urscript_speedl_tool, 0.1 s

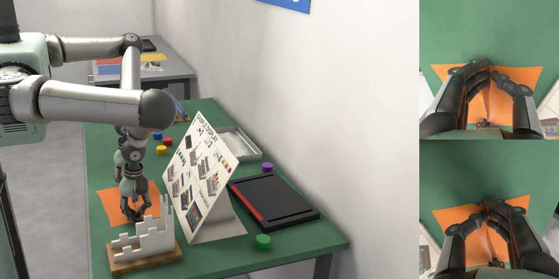R -242 780 1068, -6 100 -2, -96 -6 -28, 0, tips 0 -11 143, 23 1 146, 0 5 147, -23 1 145. L -300 780 1262, -4 100 -2, 96 5 29, 1, tips 0 11 143, 23 -7 146, 0 -8 146, -23 -6 146. Base. Camera 1617, 0 43 90, 100 -1 0

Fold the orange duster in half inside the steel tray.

speedl(in_tool([0.000, 0.000, 0.000, 0.00, 0.00, 0.00]), a=5) # right
rq_move(254) # right
set_thumb([0.000, 0.000, 0.000]) # right
set_index([0.000, 0.000, 0.000]) # right
set_middle([0.000, 0.000, 0.000]) # right
set_ring([0.000, 0.000, 0.000]) # right
speedl(in_tool([0.003, -0.014, -0.023, -0.10, -0.01, 0.00]), a=5) # left
rq_move(184) # left
set_thumb([0.000, 0.032, 0.005]) # left
set_index([0.000, -0.068, 0.007]) # left
set_middle([0.000, 0.000, 0.000]) # left
set_ring([0.000, 0.012, 0.006]) # left
set_base([0.000, 0.000, 0.00])
